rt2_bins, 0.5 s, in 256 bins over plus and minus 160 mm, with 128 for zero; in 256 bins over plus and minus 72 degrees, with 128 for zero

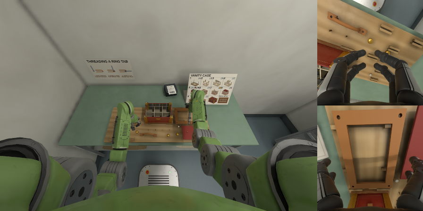R 563 -268 65, 0 0 -100, -100 0 0, 126, tips 19 -93 134, 18 93 134, -18 93 134, -18 -93 134. L 434 190 130, 7 2 -100, -34 94 0, 19, tips 18 17 146, 18 -18 147, -18 -18 147, -18 17 146. Base. Head 0 56. Camera 105 0 880, 56 0 -83, 0 -100 0

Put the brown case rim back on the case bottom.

0 129 129 113 129 128 128 0 128 128 128 128 128 128 128 128 128 128 128 128 128 129 128 128 128 128 217 128 128 128 128 128 128 128 128 128 128 128 128 128 128 128 128 128
